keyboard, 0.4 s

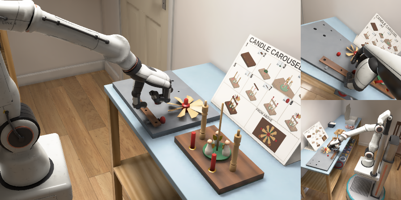R 10 721 1114, 1 100 -1, 90 -1 43, 22, tips 24 36 155, 24 97 156, 9 62 105, -14 57 94, -31 56 85. Base. Camera 1609, 0 53 85, 100 0 0

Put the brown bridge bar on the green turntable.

> a15 f21 w12 e1 x1
